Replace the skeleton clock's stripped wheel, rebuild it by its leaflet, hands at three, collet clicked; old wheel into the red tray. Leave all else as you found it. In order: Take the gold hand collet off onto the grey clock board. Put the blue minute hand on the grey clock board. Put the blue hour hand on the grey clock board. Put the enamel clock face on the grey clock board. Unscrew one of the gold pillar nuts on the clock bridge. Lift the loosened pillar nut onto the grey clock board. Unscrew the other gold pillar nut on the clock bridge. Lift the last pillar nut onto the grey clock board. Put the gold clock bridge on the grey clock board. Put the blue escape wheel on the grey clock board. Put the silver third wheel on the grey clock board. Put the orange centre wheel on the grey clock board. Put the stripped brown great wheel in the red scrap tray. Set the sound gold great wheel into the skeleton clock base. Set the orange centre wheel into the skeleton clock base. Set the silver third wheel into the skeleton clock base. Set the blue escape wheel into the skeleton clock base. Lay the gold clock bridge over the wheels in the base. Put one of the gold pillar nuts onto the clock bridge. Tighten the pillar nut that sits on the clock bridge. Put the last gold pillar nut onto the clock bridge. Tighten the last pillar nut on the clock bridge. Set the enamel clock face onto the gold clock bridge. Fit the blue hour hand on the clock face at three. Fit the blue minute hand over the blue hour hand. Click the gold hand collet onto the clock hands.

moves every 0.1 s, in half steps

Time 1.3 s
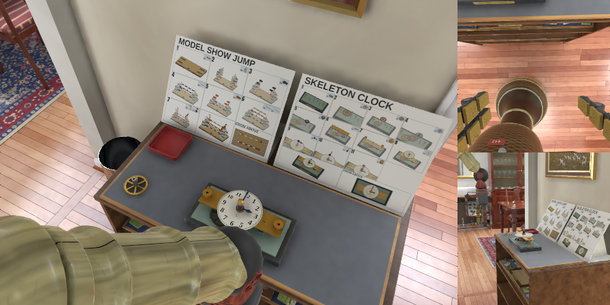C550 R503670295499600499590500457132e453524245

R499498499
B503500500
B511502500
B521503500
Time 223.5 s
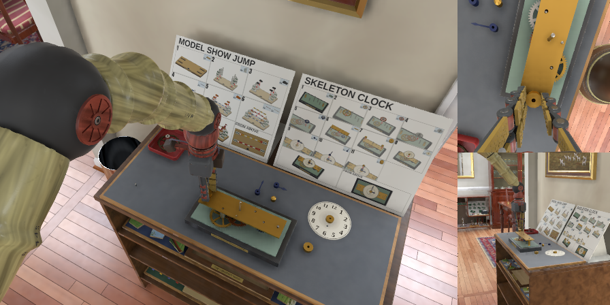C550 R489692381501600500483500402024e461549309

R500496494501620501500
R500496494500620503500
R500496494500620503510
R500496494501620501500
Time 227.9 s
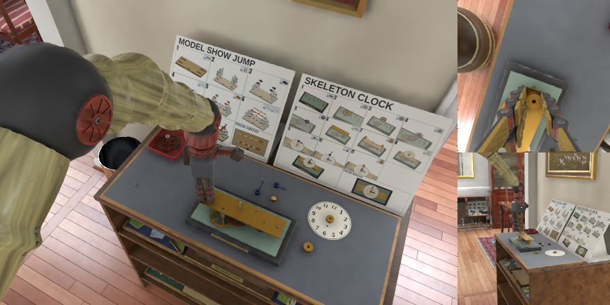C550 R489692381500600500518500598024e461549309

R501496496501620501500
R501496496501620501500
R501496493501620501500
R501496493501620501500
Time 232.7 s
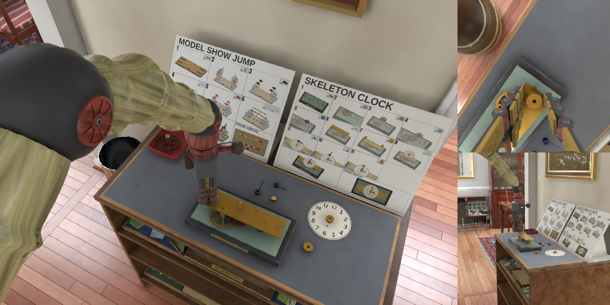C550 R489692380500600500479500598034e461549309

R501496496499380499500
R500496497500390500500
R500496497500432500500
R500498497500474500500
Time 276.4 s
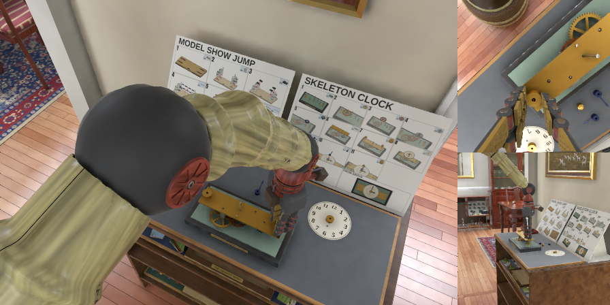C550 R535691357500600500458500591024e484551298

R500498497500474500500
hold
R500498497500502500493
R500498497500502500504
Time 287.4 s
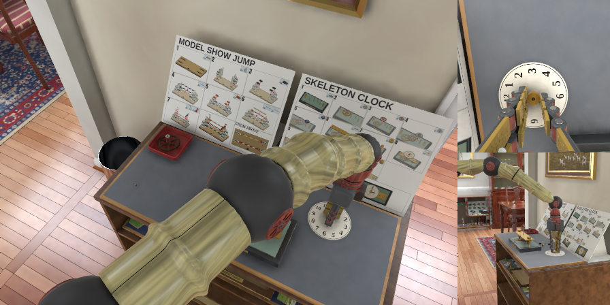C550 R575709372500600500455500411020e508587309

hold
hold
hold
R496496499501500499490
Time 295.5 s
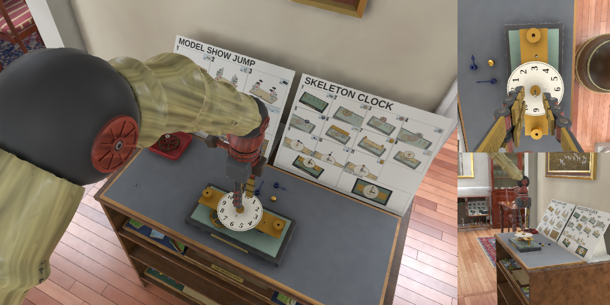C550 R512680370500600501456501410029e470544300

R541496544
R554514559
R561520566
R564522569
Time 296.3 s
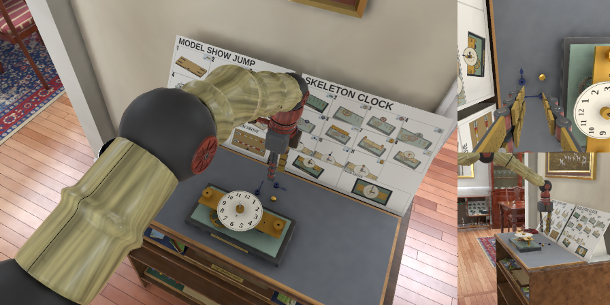C550 R536690397499600499457499410029e486571319

R523568525
R510558510503498497500
R501538501
R499518499
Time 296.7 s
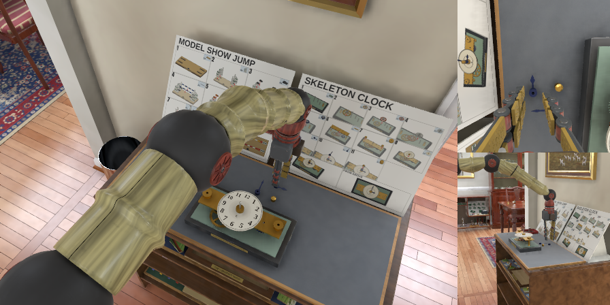C550 R540703401500600499458499409029e489582323

R499504499
R499500499
hold
hold
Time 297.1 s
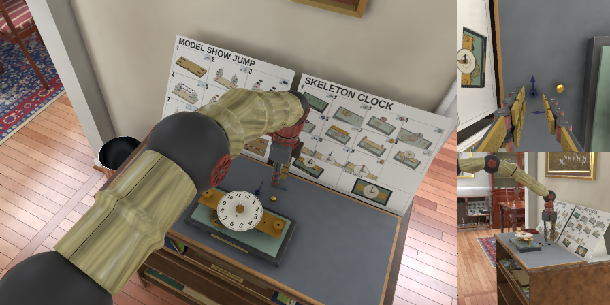C550 R540704401501600500458500409029e489583323

hold
hold
R497494497
hold
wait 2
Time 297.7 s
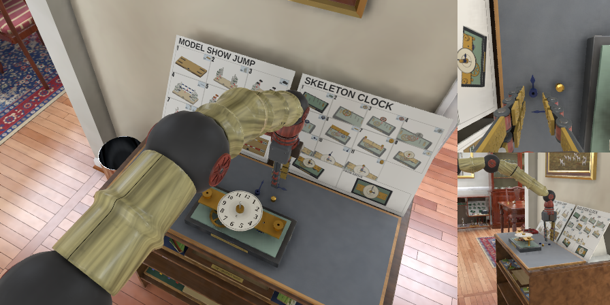C550 R540704401501600500458500409029e489583323

R500504497
R500510497
R497520497
R499522499
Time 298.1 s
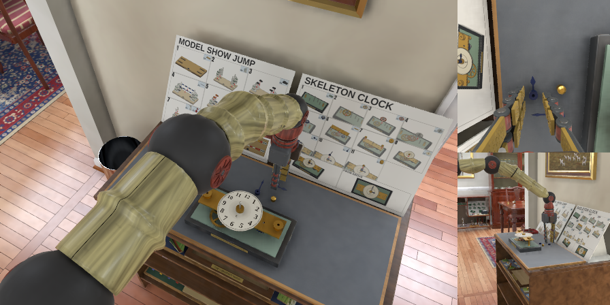C550 R540707401501600500458500409029e489584324

R497520497
R500510497
hold
hold
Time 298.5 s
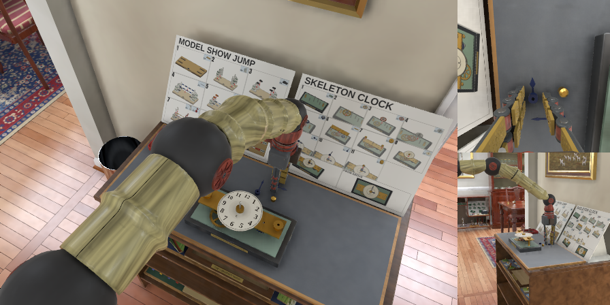C550 R540710401501600500458500409029e489586324

R497496497501502501479
hold
R500496497500500500500
hold
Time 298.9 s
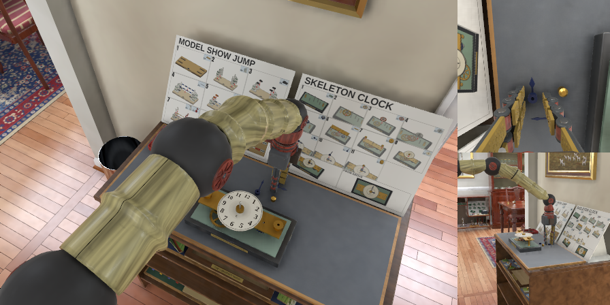C550 R540710401500600500457500410029e490586324

R499496499
hold
hold
hold
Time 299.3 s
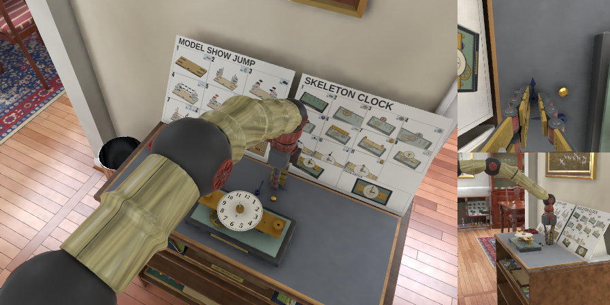C550 R539710401500600500457500410014e489586324

hold
hold
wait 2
R500484497
R498468496
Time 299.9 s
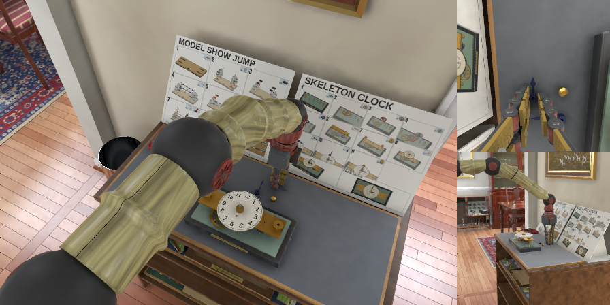C550 R539709401500600500457500410014e489586324

R494440492
R485420483
R471410467499502501500
R455414449
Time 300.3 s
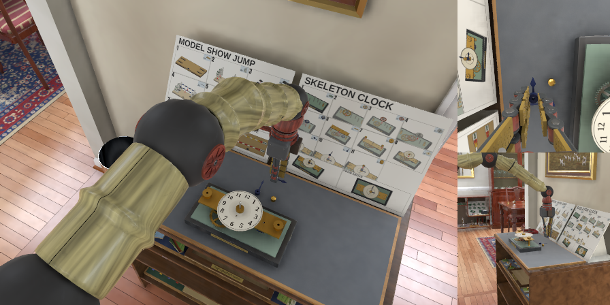C550 R536695397500600501457501410014e486573319

R443426435499502501500
R434438427
R433446423
R434448424
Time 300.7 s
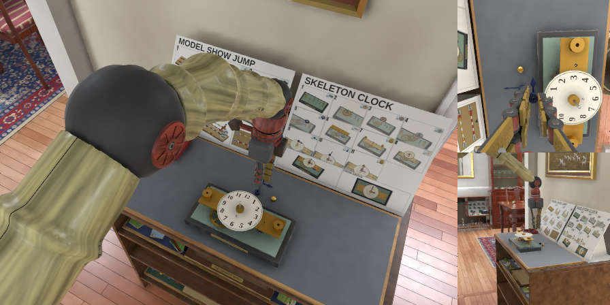C550 R523681383501600501456501410014e476552307

R440456430497502503500
R449468441
R465496459
R479520475497502500500
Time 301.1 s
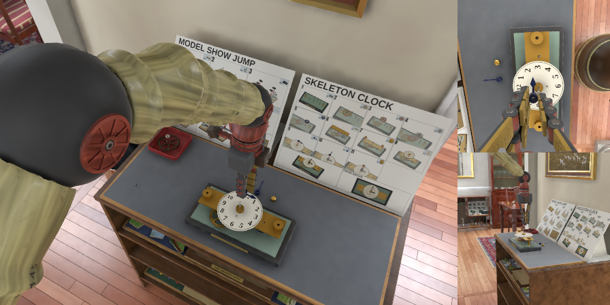C550 R512675370500600501455501411014e469542298

R490532488
R497526494500500500500
R500512497
hold
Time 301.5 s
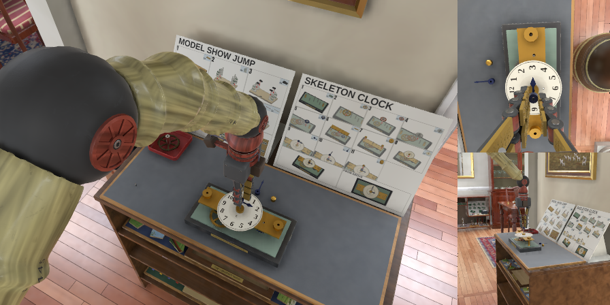C550 R511681369500600500455500411014e470544299

hold
hold
hold
hold
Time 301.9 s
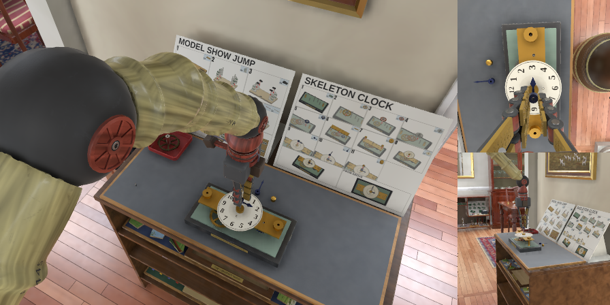C550 R511681369500600500455500411014e470544299

hold
R501496499
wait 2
R500498497
hold
R500498497
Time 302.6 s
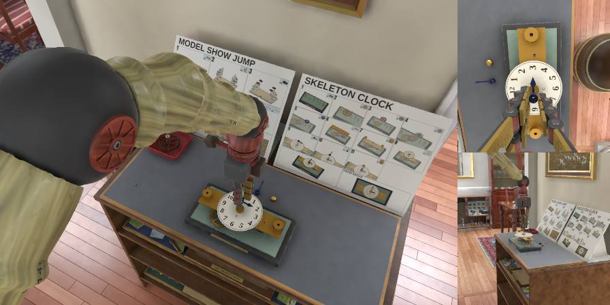C550 R511681369500600500455500411014e470544299

R498500496500496500500
R498504496
R500508497
R499508499
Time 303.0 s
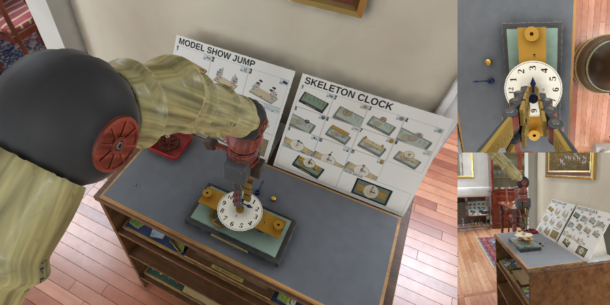C550 R511682369500600500456500410014e470544300

R500508497
R500508497
R500508497
R500508497
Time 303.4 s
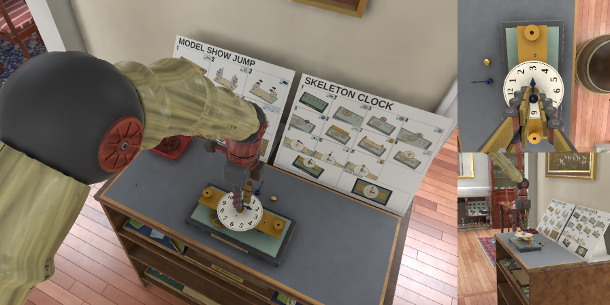C550 R511685369500600500456500410014e470545301

R500508497
R500508497
R500508497
R500508497
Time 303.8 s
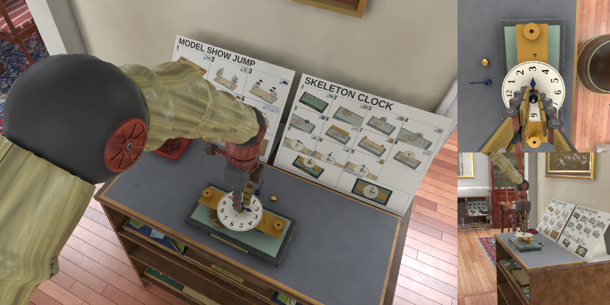C550 R511687369500600500456500410014e471547302

R500508497
R500508497
R500506497
R500504497
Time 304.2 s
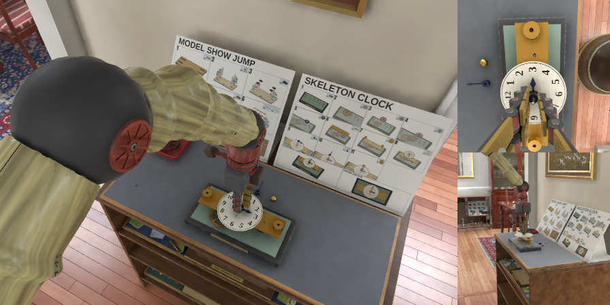C550 R511689369500600500456500410014e471548302

hold
hold
R500498497
hold
hold
hold
R500496497
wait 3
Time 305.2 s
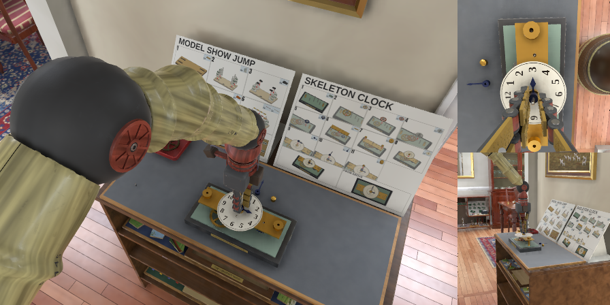C550 R511689369500600500456500410014e471548302

R500496497500500500515
hold
hold
hold
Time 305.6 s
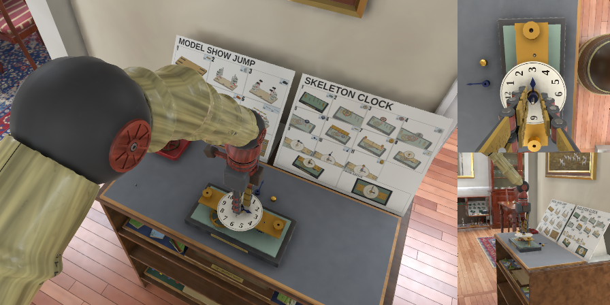C550 R511689369500600500456500410024e471548302

hold
hold
hold
R501486499
R501472499
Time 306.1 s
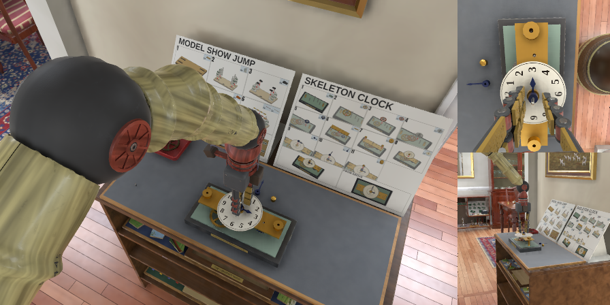C550 R511688369500600500456500410029e471547302

R501452501
R506444508501498501500
R515462525
R527492544500498500500
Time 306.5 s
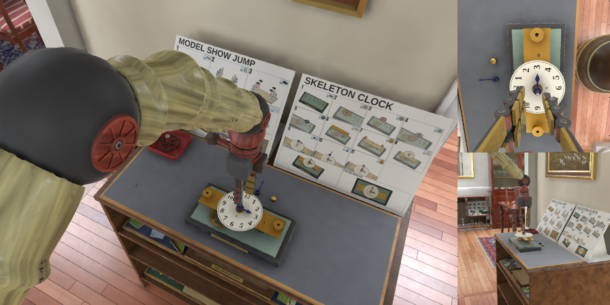C550 R512679371500600501457500410029e470544300

R539522567
R546538582500498500500
R545556578
R536566564501498499500
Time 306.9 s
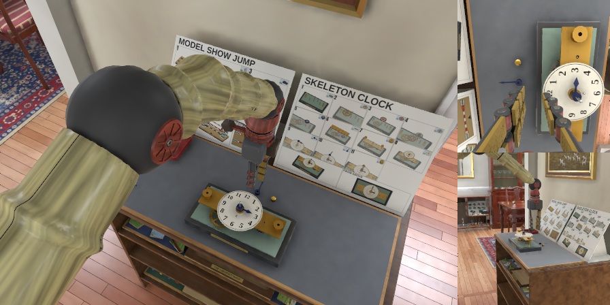C550 R522687388499600499458499409029e477559313

R524574539
R513572521504498498500
R504552507
R500530500
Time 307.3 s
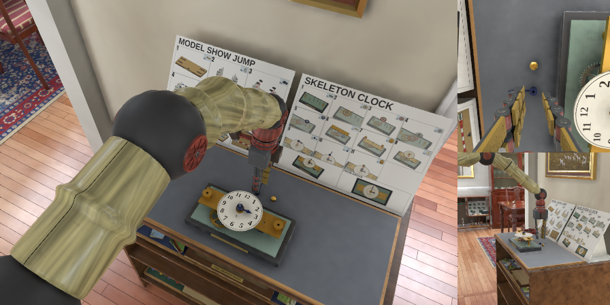C550 R525702395499600499460499409029e482572320

R500510497
hold
hold
R500498497
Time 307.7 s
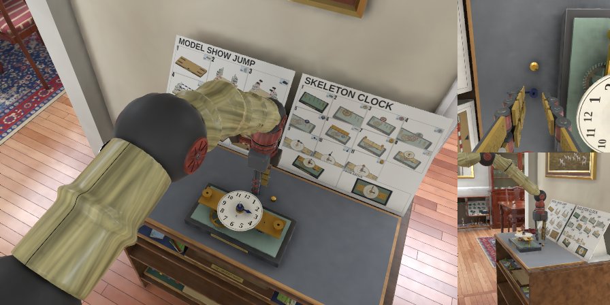C550 R525704395500600500460500409029e482573320

hold
hold
R500500497
R500506497
